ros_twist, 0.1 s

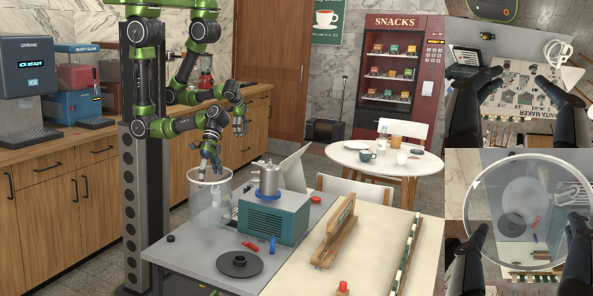R 414 -274 1055, 1 -1 -100, -9 100 -2, 126, tips 0 -62 150, 12 84 142, -12 84 142. L 267 286 1092, 16 0 -99, -4 100 0, 52, tips 0 36 145, 12 -34 147, -12 -34 147. Base. Camera 1189 -1554 1623, -47 84 -29, 87 50 3

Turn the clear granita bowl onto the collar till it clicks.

right_twist: {linear: {x: 0.075, y: 0.123, z: 0.172}, angular: {x: -0.01, y: -0.12, z: 0.66}}
right_gripper: {position: 0.126}
right_thumb: {thumb_x: 0.000, thumb_y: 0.000, thumb_z: 0.000}
right_index: {index_x: 0.000, index_y: 0.000, index_z: 0.000}
right_middle: {middle_x: 0.000, middle_y: 0.000, middle_z: 0.000}
left_twist: {linear: {x: 0.004, y: 0.002, z: -0.001}, angular: {x: 0.00, y: 0.00, z: 0.00}}
left_gripper: {position: 0.052}
left_thumb: {thumb_x: 0.000, thumb_y: 0.000, thumb_z: 0.000}
left_index: {index_x: 0.000, index_y: 0.000, index_z: 0.000}
left_middle: {middle_x: 0.000, middle_y: 0.000, middle_z: 0.000}
cmd_vel: {linear: {x: 0.000, y: 0.000}, angular: {z: 0.00}}
